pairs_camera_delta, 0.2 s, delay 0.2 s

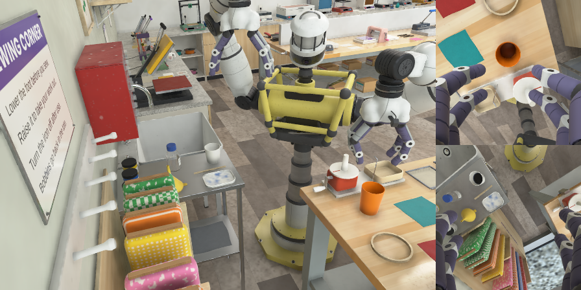R 96 -309 1288, 7 87 49, 96 9 -28, 202, tips 29 -117 235, 29 116 235, -29 116 235, -29 -116 235. L 580 37 1166, 7 87 49, -98 -2 17, 92, tips 29 59 235, 29 -59 235, -29 -59 235, -29 59 235. Camera 1768, -6 -87 -49

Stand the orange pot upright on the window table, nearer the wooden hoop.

R: position x=-1 y=+0 z=+0 | L: position x=-1 y=+56 z=-5 rotation rx=+0.2 ry=-1.5 rz=-0.8 grip=+1 thumb thumb_x=+0 thumb_y=+0 thumb_z=+0 index index_x=+0 index_y=+0 index_z=+0 middle middle_x=+0 middle_y=+0 middle_z=+0 ring ring_x=+0 ring_y=+0 ring_z=+0
